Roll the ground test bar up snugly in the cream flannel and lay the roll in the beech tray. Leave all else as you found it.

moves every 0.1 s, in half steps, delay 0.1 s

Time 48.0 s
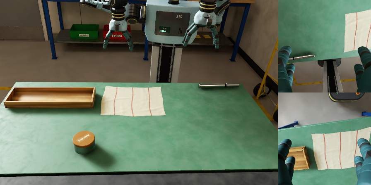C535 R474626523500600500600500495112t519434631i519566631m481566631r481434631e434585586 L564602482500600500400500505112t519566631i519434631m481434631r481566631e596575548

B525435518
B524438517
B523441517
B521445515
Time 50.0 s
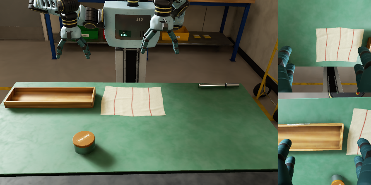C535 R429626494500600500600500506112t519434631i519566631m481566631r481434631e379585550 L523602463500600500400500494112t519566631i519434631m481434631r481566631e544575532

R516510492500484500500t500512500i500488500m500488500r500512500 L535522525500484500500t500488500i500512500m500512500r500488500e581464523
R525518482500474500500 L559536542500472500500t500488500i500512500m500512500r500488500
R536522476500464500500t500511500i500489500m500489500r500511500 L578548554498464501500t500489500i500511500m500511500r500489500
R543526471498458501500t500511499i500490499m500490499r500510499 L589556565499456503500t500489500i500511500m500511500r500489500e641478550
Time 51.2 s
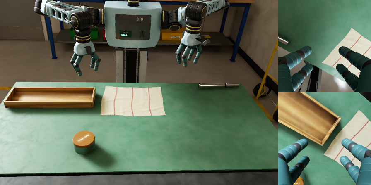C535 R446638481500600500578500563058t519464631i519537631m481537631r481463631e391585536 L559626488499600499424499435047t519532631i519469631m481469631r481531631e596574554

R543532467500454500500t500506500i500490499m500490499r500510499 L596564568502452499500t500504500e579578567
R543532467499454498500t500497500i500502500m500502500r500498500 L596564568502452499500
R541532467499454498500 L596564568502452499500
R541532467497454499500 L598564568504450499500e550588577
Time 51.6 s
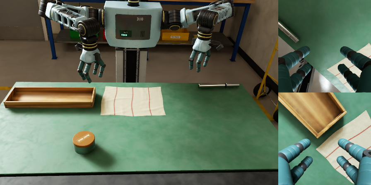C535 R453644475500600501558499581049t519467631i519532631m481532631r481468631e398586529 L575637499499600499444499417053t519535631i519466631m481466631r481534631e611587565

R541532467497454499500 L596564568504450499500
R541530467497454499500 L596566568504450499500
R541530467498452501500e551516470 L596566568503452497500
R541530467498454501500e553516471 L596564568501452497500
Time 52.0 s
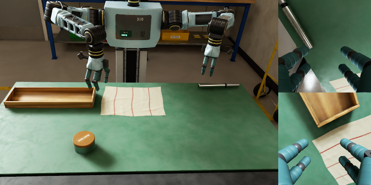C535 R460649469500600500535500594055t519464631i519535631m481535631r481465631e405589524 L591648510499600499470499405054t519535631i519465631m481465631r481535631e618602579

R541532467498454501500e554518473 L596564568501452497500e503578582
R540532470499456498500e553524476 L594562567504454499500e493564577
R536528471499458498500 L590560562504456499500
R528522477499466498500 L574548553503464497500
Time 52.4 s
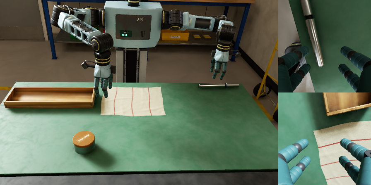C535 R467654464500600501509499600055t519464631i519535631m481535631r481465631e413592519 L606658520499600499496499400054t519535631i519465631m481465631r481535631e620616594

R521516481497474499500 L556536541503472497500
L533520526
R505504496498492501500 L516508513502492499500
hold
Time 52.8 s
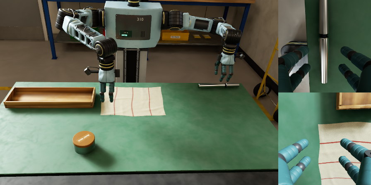C535 R471657460500600500495500600055t519464631i519535631m481535631r481465631e419595517 L615664526499600500511500401054t519535631i519465631m481465631r481535631e618622602

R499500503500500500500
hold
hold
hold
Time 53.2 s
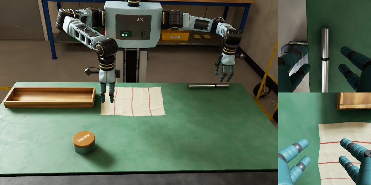C535 R471657460500600500494500600055t519464631i519535631m481535631r481465631e419596517 L615664526499600500512500401054t519535631i519465631m481465631r481535631e618622602

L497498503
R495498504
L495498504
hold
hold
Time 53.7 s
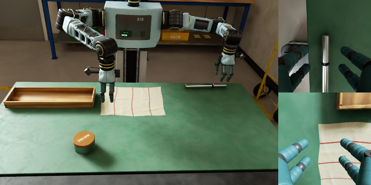C535 R471657461500600500495500600055t519464631i519535631m481535631r481465631e419595517 L615664527499600500512500401054t519535631i519465631m481465631r481535631e618622602

hold
hold
L480504499t500495500i500505500m500505500r500495500
L458512497
L431522492t500495500
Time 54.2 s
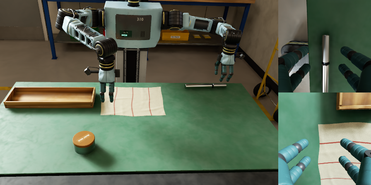C535 R471657461500600500495500600055t519464631i519535631m481535631r481465631e419595517 L615664527499600500512500401053t519535631i519466631m481466631r481535631e618622602

L413530490t500495500i500505500m500505500r500495500
L408536490t500497500i500505500m500505500r500495500
L413540490500500500500t500486497i500521495m500521495r500479495
L438544494t500495499i500508499m500508499r500492499
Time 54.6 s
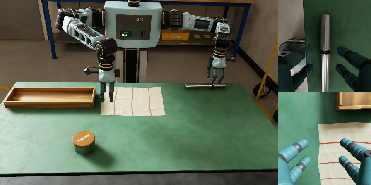C535 R471657461500600500495500600055t519464631i519535631m481535631r481465631e419595517 L603669525500600500512500401041t519528631i519471631m481471631r481529631e619620600

L463548499t500501501i500498501m500498501r500502501
L485542501
L494532502
L498524501t500502500
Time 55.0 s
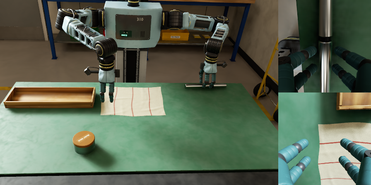C535 R471657461500600500495500600055t519464631i519535631m481535631r481465631e419595517 L595677524500600500512500401032t519525631i519477631m481477631r481523631e619618596

L498520501i500498500m500498500r500502500
hold
L499512503
hold
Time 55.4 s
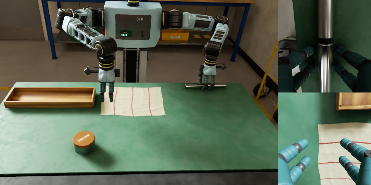C535 R470657461500600500495500600055t519464631i519535631m481535631r481465631e419595517 L595679524500600500512500401036t519527631i519474631m481474631r481526631e619617596

Li500498501m500498501
Lr500502501
L499512503t500501501i500498501m500498501
L499508503t500496501i500504501m500504501r500496501
L499502503
L499498503t500495500r500495500
Lt500494500i500506500m500506500r500494500
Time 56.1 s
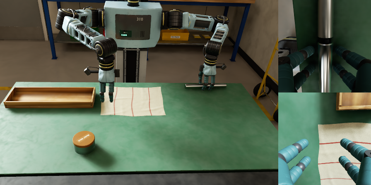C535 R470657461500600500495500600055t519464631i519535631m481535631r481465631e419596517 L594679524500600500512500401033t519525632i519475631m481476631r481524631e619617596

Lt500494500i500506500m500506500r500494500
Lt500494500i500506500m500506500r500495500
Lt500494500i500506500m500506500r500500499
Lt500498499i500502499m500502499r500497499
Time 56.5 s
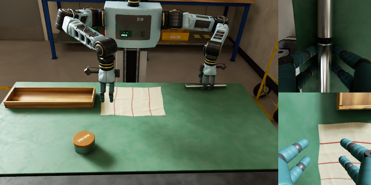C535 R471657461500600500495500600055t519464631i519535631m481535631r481465631e419595517 L595679524500600500512500401023t519519632i519481632m481481632r481520632e619617596

Lt500486494i500520491m500520491r500479491
Lt500474487i500536479m500536479r500462479
Lt500467481i500544468m500544467r500454467
Lm500544468r500455468
Lt500469482
hold
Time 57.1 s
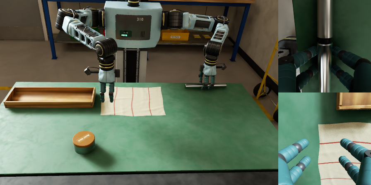C535 R471657461500600500495500600055t519464631i519535631m481535631r481465631e419595517 L595679524499600500512500401018t519517630i519483631m481483631r481518631e619617596

hold
L499476503
L499450503
L494414500
L481392496499502498500
L449398483
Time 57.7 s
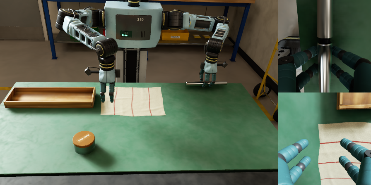C535 R471657460500600500495500600055t519464631i519535631m481535631r481465631e419595517 L595673524499600500512500401018t519517630i519483631m481483631r481517631e619617597

L413424467500504500500
L382456453
L367478448
L360490446500502500500
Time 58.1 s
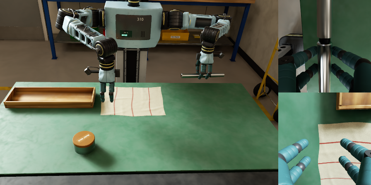C535 R471657461500600500495500600055t519464631i519535631m481535631r481465631e419595517 L584660519500600500510500401018t519517630i519483631m481483631r481517631e620611587

R497498503 L359494449e461438367
L359496449498504501500e445440367
L359496449e432446370
L358496447e421454376
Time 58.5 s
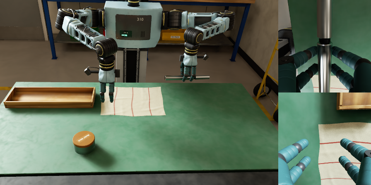C535 R471657460500600500495500600055t519464631i519535631m481535631r481465631e419595517 L562660510501600501509501400018t519517630i519483631m481483631r481517631e614601565

L358494447499502503500e408466381
L358494447e401474390
L359494449499502503500e391482398
L359496449498502501500e384486407
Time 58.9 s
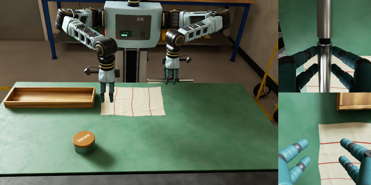C535 R471657460500600500495500600055t519464631i519535631m481535631r481465631e419595517 L540660501500600501507501400018t519517630i519483631m481483631r481517631e601594545

L361500450498502501500
L368506451
L378516454
L388524457
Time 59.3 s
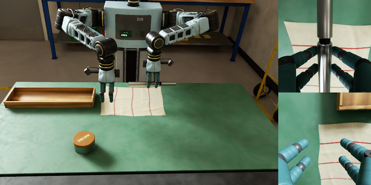C535 R470657460500600500495500600055t519464631i519535631m481535631r481465631e419595517 L517661492501600501506501400018t519517630i519483631m481483631r481517631e582593531

L400536463
L426548473
L453556483
L478556493
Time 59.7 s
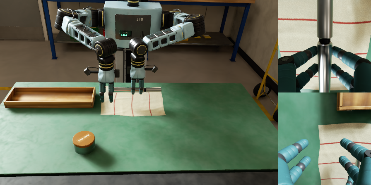C535 R470657460500600500495500600055t519464631i519535631m481535631r481465631e419595517 L501667485500600501506501400018t519517630i519483631m481483631r481517631e565597524

L493550498
L501540502
L501530502498502501500
L501516502
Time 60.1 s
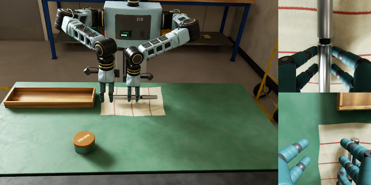C535 R470657460500600500495500600055t519464631i519535631m481535631r481465631e419595517 L498676484500600500506500400018t519517630i519483631m481483631r481517631e562602522

hold
Lt500470483i500544468m500544467
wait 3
R501506504t500506500i500494500m500494500r500506500 L501500504i500543469m500543469r500457469
R502514506t500512500i500488500m500488500r500512500 Lt500477488i500535479m500535479r500465479
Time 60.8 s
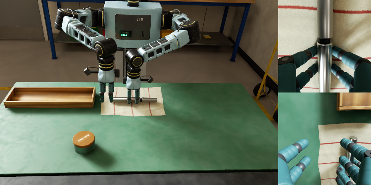C535 R470657460500600500495500600055t519464631i519535631m481535631r481465631e419595517 L498679484500600500505500400018t519517630i519483631m481483631r481517631e562603522

R505526507t500512500 Lt500493497i500514494m500513494r500486494
R505536509t500508498i500487497m500487497r500513497 L501496502t500504501i500496500m500496500r500503500
R508544510t500503500i500496500m500496500r500504500 L501478502t500506501i500494500m500494500r500505500
R509550512t500509498i500485496m500485496r500515496 L503458501i500494501m500493501r500505501
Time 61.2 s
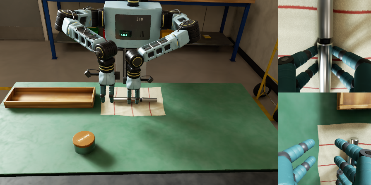C535 R471661461500600500495500600032t519476630i519524631m481524631r481476631e419597517 L498679484500600500506500400021t519519630i519482631m481482631r481519631e562603522

R508548510t500500501i500502501m500502501r500498501 L518444491i500495500r500504500
R505544509 L539446479t500501500i500498500m500498500r500502500
R505540507e507512497 L572464458i500501500
R502536506e506510498 L597484440i500501500m500501500r500499500
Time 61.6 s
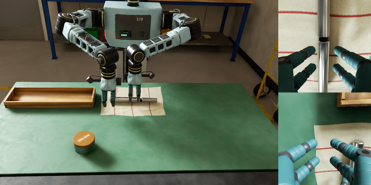C535 R472669462500600500495500600024t519479630i519519630m481519630r481481630e419600516 L500671482500600500506500400032t519524631i519476631m481476631r481524631e564600523

R501534504 L614498429
R501530504 L618506428
R501524502 L599516439
R499516503 L575526455
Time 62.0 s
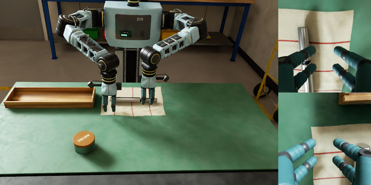C535 R472675463500600500495500600030t519477631i519523631m481523631r481477631e419602516 L517670472499600500505500400031t519524631i519477631m481477631r481523631e571601524

R499512503 L544536475
R499510503 L521540488
R499510503 L506536498
R499510503 L501528502
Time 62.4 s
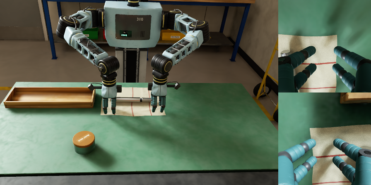C535 R472677463500600500495500600030t519477631i519523631m481523631r481477631e420604515 L526675465500600500505500400031t519524631i519477631m481477631r481523631e573605525

L499518503
hold
hold
hold
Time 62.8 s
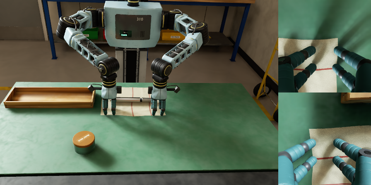C535 R472679463500600500495500600030t519477631i519523631m481523631r481477631e420604515 L527679465500600500505500400031t519524631i519477631m481477631r481523631e573606524

Rt500504500i500496500m500496500r500504500 Lt500495500i500505500m500505500r500495500
L500502504
R500502504t500504500i500496500m500496500 Lt500495500m500505500r500495500
R500504506t500504500i500496500m500496500r500504500 L500502506t500495500i500505500m500506500r500495500
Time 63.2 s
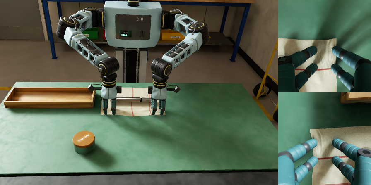C535 R472679463500600500495500600024t519480631i519520631m481521631r481480631e420604515 L527679466500600500505500400023t519520631i519480631m481479631r481519631e573607524

R499502509t500504500i500496500m500495500r500504500 L501502508t500495500i500505500r500495500
R500502511t500504500i500496500 L499502509t500495500i500505500m500506500r500495500
R500502511t500504500i500496500m500496500r500504500 L499502509t500495500i500505500m500506500r500495500
R500502511t500504500i500496500m500496500r500504500 L499502509t500495500i500505500m500506500r500495500
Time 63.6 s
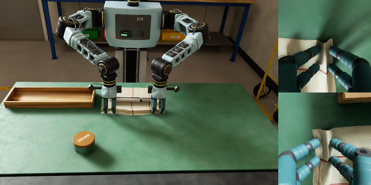C535 R472679464500600500495500600015t519485631i519516631m481517631r481483631e419604516 L526679467500600500505500400013t519514631i519484631m481484631r481514631e574606525

R500504511t500504500i500496500m500496500 L500502511t500495500i500505500m500506500r500495500
R500504511t500504500i500496500m500496500r500504500 L500504511t500495500i500505500m500506500r500495500
R500502511t500504501i500496501m500496501r500504501 L499502509t500495500i500505500m500506500r500495500
R499502509t500504501i500496501m500496501 L499502509t500495500i500505500m500506500r500495500
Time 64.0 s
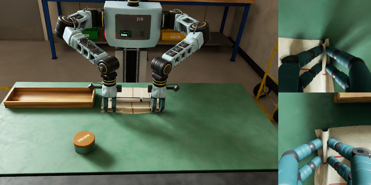C535 R472679465500600500495500600005t519490630i519511630m481512631r481488630e418604516 L526679468500600500505500400002t519508631i519490631m481489631r481509631e575606525

R499502509t500504500i500496500m500496500r500504500 L501502508t500495500i500505500m500506500r500495500
R498504507t500506500i500495500m500495500r500505500 Lt500494499i500506499m500507499r500494499
Rt500501500i500494500m500494500r500505500 Lt500498499i500505499m500508499r500498499
Ri500494500r500505500 Lt500490495i500513494m500513494r500487494
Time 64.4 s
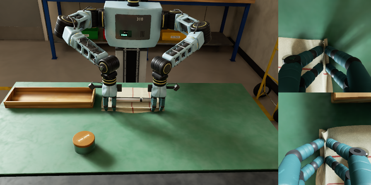C535 R472678466500600500495500600000t519493632i519509632m481508631r481492631e417603516 L526678469500600500505500400000t519506633i519490632m481492633r481508632e576606525

Ri500499499m500493499r500506499 Lt500478487i500531481m500530481r500470481
Rt500508496i500490495m500490495r500510495 Lt500468478i500543465m500542464r500457465
Rt500520489i500472483m500472482r500528483 Lt500466475i500545460m500544459r500455460
Rt500530480i500459467m500459466r500541467
Rt500533477i500456461m500456460r500544461 Lm500544460
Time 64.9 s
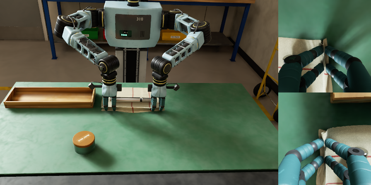C535 R472678466500600500495500600000t519492631i519507632m481507632r481492632e417603516 L526679469500600500505500400000t519506632i519491632m481493632r481507632e576606525

hold
hold
Rt500532477
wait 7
Lm500543460
R500498504 L500496504
R499484509 L499482509
R499468520 L500466522
R497454533 L498452535
